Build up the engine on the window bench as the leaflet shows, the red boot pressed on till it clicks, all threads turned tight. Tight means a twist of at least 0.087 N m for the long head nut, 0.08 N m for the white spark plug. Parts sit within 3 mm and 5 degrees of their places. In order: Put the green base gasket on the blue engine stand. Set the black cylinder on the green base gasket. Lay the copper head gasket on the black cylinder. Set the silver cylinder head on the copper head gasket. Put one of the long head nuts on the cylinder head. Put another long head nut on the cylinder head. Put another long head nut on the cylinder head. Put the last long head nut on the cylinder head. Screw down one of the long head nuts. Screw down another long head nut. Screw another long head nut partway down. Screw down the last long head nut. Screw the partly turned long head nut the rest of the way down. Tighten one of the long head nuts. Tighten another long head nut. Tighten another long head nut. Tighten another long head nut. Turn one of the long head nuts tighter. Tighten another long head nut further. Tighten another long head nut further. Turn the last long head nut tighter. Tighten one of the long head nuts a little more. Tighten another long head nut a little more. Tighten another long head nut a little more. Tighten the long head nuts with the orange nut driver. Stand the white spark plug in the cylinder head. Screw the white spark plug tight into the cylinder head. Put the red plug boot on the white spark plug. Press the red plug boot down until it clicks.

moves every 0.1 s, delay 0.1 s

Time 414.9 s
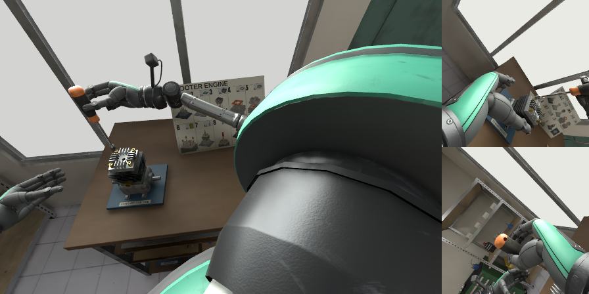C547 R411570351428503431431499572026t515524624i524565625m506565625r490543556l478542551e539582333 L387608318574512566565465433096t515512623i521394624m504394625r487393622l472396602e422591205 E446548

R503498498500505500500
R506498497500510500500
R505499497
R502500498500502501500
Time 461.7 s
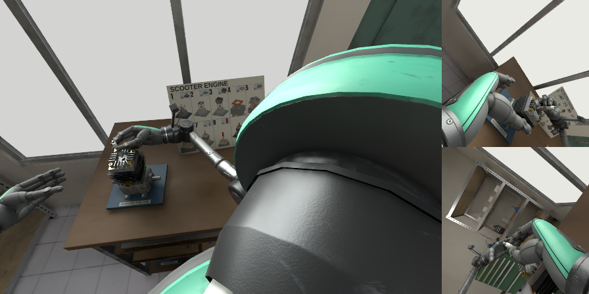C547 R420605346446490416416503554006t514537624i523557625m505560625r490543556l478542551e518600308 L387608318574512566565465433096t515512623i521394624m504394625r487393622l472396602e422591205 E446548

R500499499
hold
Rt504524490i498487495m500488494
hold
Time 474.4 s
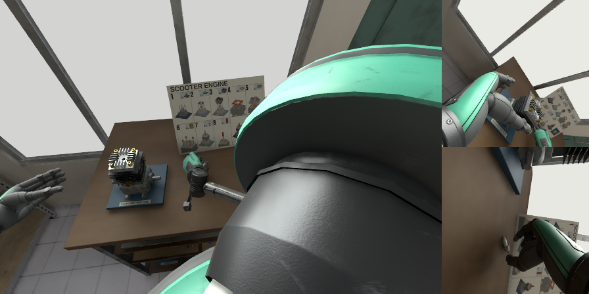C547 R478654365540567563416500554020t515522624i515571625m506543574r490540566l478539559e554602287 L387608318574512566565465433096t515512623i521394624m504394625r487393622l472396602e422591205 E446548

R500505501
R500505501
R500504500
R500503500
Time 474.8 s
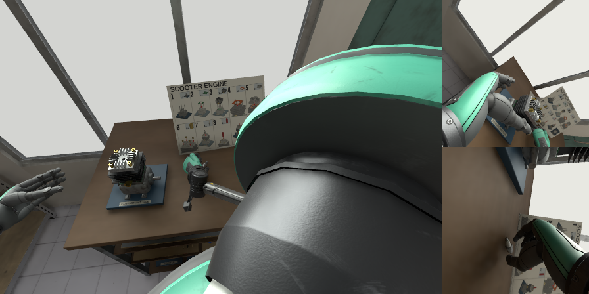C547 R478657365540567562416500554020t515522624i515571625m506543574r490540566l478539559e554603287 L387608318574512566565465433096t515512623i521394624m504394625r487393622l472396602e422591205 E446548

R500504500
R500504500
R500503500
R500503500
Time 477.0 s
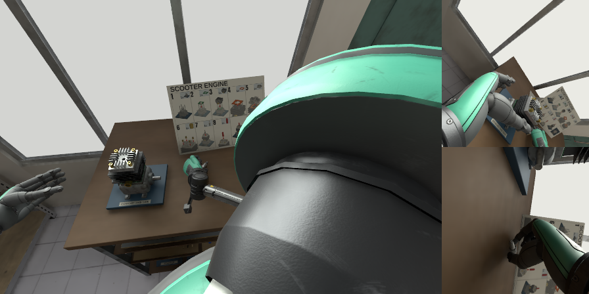C547 R478659365540567562416500554009t515528624i515563626m506543574r490540566l478539559e553603287 L387608318574512566565465433096t515512623i521394624m504394625r487393622l472396602e422591205 E446548

Rt501500500i501496500
Rt501508498i502490497m500500499r500500499
Rt502517495i503482493m500500497r500500497l501500497
Rt502525491i504476489
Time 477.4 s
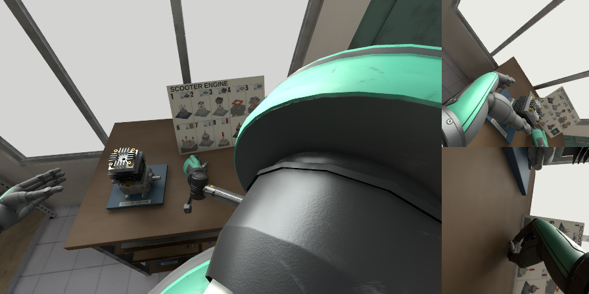C547 R478659365540567562416500554007t515530624i516560626m506543574r490540566l478539559e553603287 L387608318574512566565465433096t515512623i521394624m504394625r487393622l472396602e422591205 E446548

Ri504478490m500500497r500500497
Rm500500497r500500497l501501497
R500501499t503524491i503478490m500500497
Rt502517494i503485494m500500497r500500497
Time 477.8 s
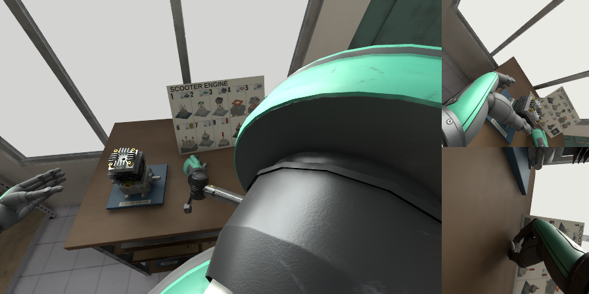C547 R478659365540567562416500554003t515532624i516557625m506543570r490540562l479539556e553603287 L387608318574512566565465433096t515512623i521394624m504394625r487393622l472396602e422591205 E446548

Rt501511497i501491497m500500497r500501497l500500498
Rm500500497l500500498
Rt501512496i502489496m500500497r500501497l500500498
Rt501511497i502490497m500500497l500501498
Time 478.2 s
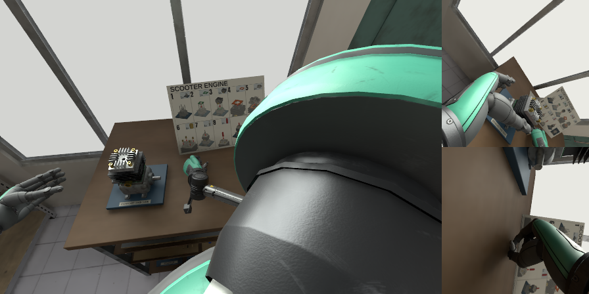C547 R478659365540567562416500554004t515532624i516558625m506544567r490541559l479540553e553603287 L387608318574512566565465433096t515512623i521394624m504394625r487393622l472396602e422591205 E446548

R500499500r500501498
R500496500t501513496i502489496m500501498
R500492500t501511497i501490497r500501499l500501499
R500488501r499502499
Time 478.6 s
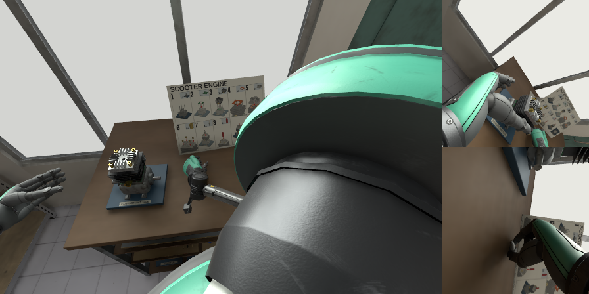C547 R478658365540567562416500554004t515532624i516558625m506544564r490542557l478541551e553603287 L387608318574512566565465433096t515512623i521394624m504394625r487393622l472396602e422591205 E446548

R500486500m500501499
R500484500
R500484500
R500490500
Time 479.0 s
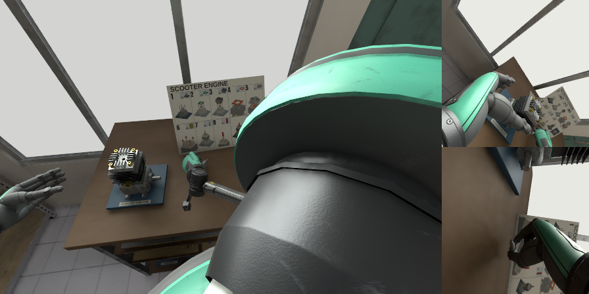C547 R478653365540567562416500554005t516532624i516558626m506545563r490543556l478542551e554602287 L387608318574512566565465433096t515512623i521394624m504394625r487393622l472396602e422591205 E446548

hold
hold
hold
R499494500497501502500
R498487500494501505500
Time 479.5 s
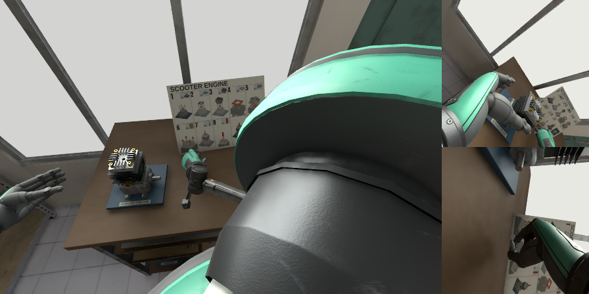C547 R478650365540567562416500554005t516532624i516558626m506545563r489543556l478542551e555602287 L387608318574512566565465433096t515512623i521394624m504394625r487393622l472396602e422591205 E446548

R497481500490501508500
R496478500487501510500
R496476501486501510500
R495475500486501511500
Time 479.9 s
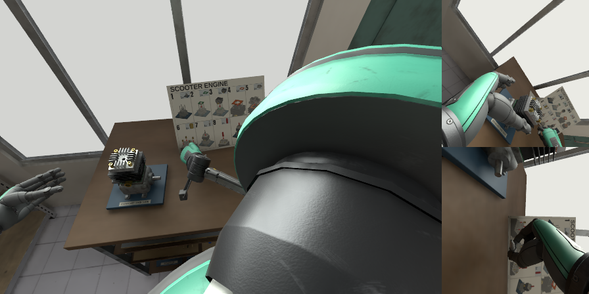C547 R476644364533579551417499556005t516532624i516558626m506545563r489543556l478542551e556601289 L387608318574512566565465433096t515512623i521394624m504394625r487393622l472396602e422591205 E446548

R494475500486501511500
R493476500485501511500
R492477499485501511500
R491477498485501512500
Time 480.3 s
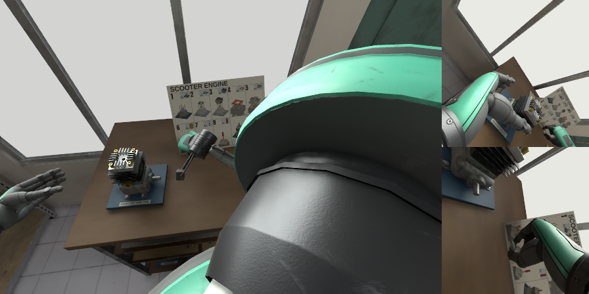C547 R473634363520593532418498557005t516532624i516558626m506545563r489543556l478542551e556600294 L387608318574512566565465433096t515512623i521394624m504394625r487393622l472396602e422591205 E446548

R487474497485501512500
R483471496485500511500
R480471496485500511500t499511497i502489496
R479472495485501511500t499512497i502488496
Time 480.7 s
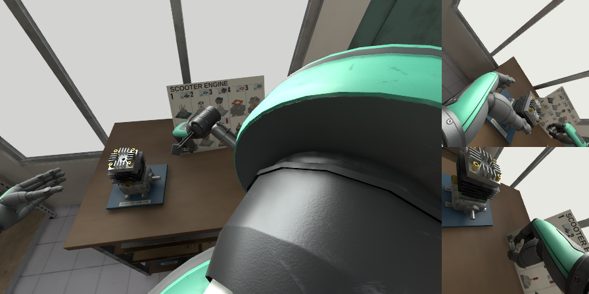C547 R467623361504599510419498558005t516532624i516558626m506545563r489543556l478542551e551601298 L387608318574512566565465433096t515512623i521394624m504394625r487393622l472396602e421591205 E446548

R477473494485501511500t499511497i502489496
R475473494485501512500
R475474494485501512500t501511497
R475475493485501511500
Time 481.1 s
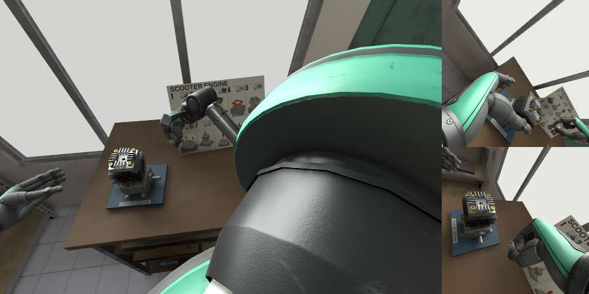C547 R456611358488598488420497560005t514531624i516558625m506545563r489543556l478542551e541602304 L387608318574512566565465433096t515512623i521394624m504394625r487393622l472396602e422591205 E446548

R474479493485501511500
R472482493486501511500
R468486491487501510500
R464490489488501509500
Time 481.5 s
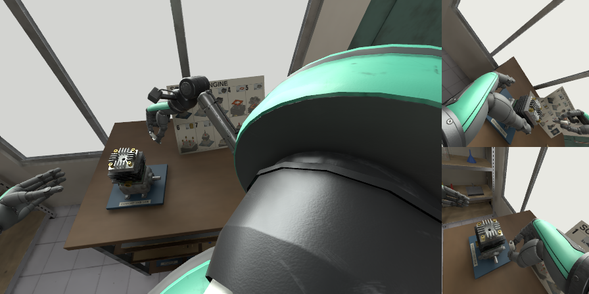C547 R444601354472590467421498562005t515531624i516558625m506545563r489543556l478542551e530602306 L387608318574512566565465433096t515512623i521394624m504394625r487393622l472396602e422591205 E446548

R461495488490501509500e480498501
R461499488491500508500e487497503
R466504490492500507500t501513496i502489496e491498503
R472508492493501505500t501515495i502487495e497498503
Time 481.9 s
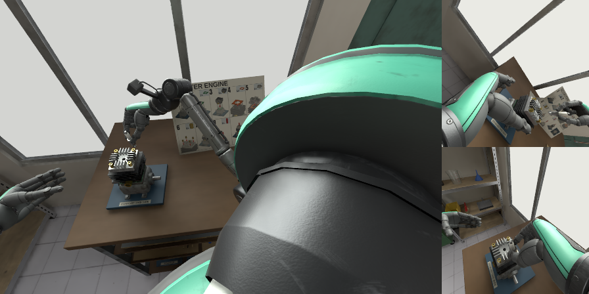C547 R428598349461579453422499562005t515531624i516558625m506545563r489543556l478542551e521601307 L387608318574512566565465433096t515512623i521394624m504394625r487393622l472396602e422591205 E446548

R484512495496501503500t502518494i503484494e502500501
R495513499t502520493i503482493
R501509500t502517494i503484494
R501502500t501511497i500490497
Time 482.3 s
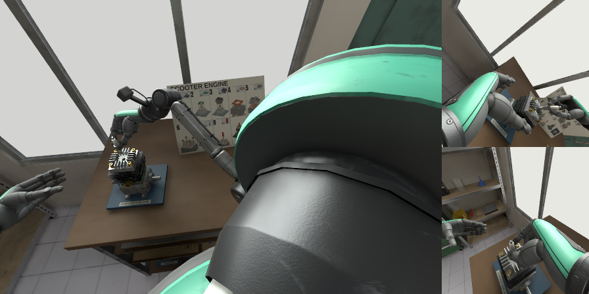C547 R420603346457574448422500563004t515532624i517558625m506545563r489543556l478542551e520601307 L387608318574512566565465433096t515512623i521394624m504394625r487393622l472396602e422591205 E446548

hold
R500500500t501510497i500489496
R500501500
R499503498500500497500
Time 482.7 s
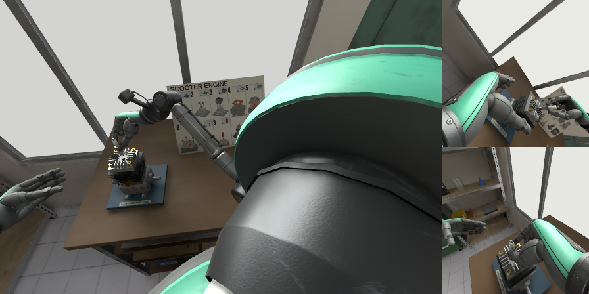C547 R420603346457574448422499563005t515532624i516559626m506545562r489543556l478542551e520601307 L387608318574512566565465433096t515512623i521394624m504394625r487393622l472396602e422591205 E446548

R498506497500500495500
R498507498500500496500
R499506498500500497500
R500506499
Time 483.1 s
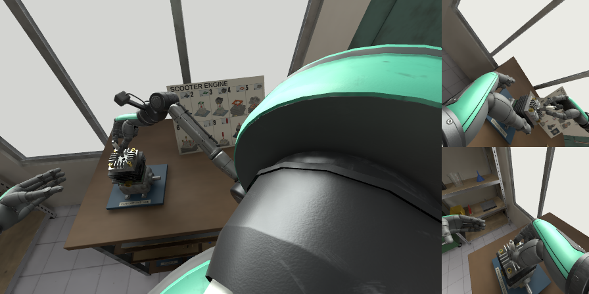C547 R419606345461576448422503563005t515532624i516558625m506545562r489543556l478542551e520601308 L387608318574512566565465433096t515512623i521394624m504394625r487393622l472396602e422591205 E446548

R500506500
hold
hold
hold
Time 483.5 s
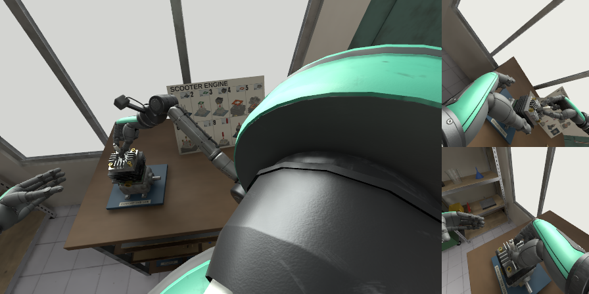C547 R419608345462577448422504563005t515532624i516558625m506545562r489543556l478542551e520601307 L387608318574512566565465433096t515512623i521394624m504394625r487393622l472396602e422591205 E446548

R500499500499500501500
R500499500499500502500
R500500500499500502500
hold
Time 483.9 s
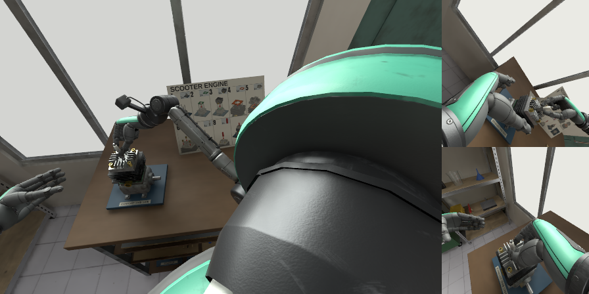C547 R419608345461576448422503563005t515532624i516558625m506545562r489543556l478542551e520601307 L387608318574512566565465433096t515512623i521394624m504394625r487393622l472396602e422591205 E446548

hold
R500501500
R500502500
R500502499
R500502499
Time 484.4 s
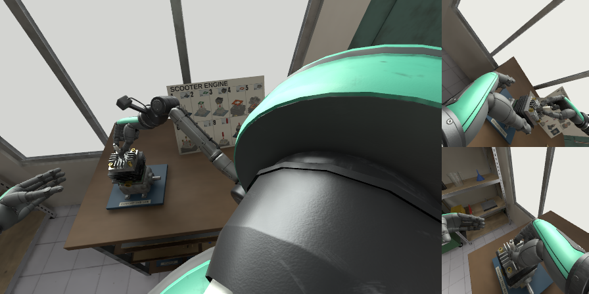C547 R419609345460575447422503563005t515532624i516558625m506545562r489543556l478542551e520601307 L387608318574512566565465433096t515512623i521394624m504394625r487393622l472396602e422591205 E446548

R500503500
R501503500
R501502500
R500502500
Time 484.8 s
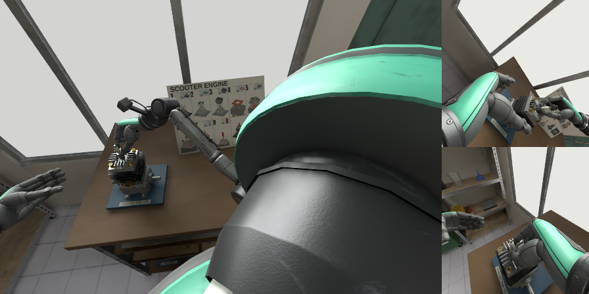C547 R419610345460575447422503563005t515532624i516558625m506545562r489543556l478542551e520601306 L387608318574512566565465433096t515512623i521394624m504394625r487393622l472396602e422591205 E446548

R500503500
hold
R500502500
hold
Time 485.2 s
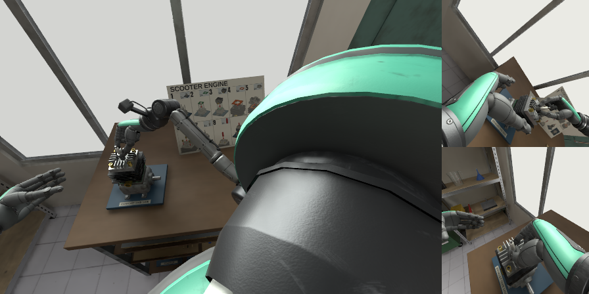C547 R419611345460575447422503563005t515531624i516558625m506545562r489543556l478542551e520602306 L387608318574512566565465433096t515512623i521394624m504394625r487393622l472396602e421591205 E446548

R500499500t502513496
Rt502514496i502488496
hold
R500500500
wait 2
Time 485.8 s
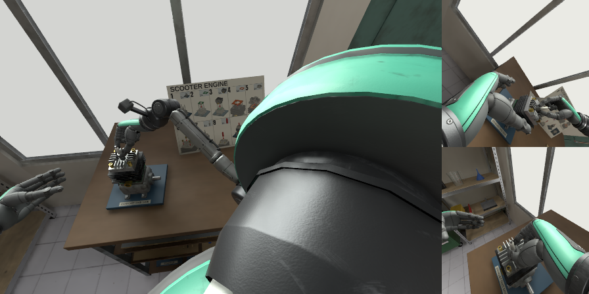C547 R419611345460575447422503563005t515532624i516558625m506545562r489543556l478542551e520602306 L387608318574512566565465433096t515512623i521394624m504394625r487393622l472396602e421591205 E446548

Rt501511497i501491497
Rt500504499i500497499
Rt500499500i500501500
Rt500499500i500501500
Rt500498500i500502500
Rt500498500i500502500
Rt500494500i499507500m500500502r500499501l500499501
Rt500489500i499513500r500499502
Rt500489500i499514500m500499505r500498506l501498505
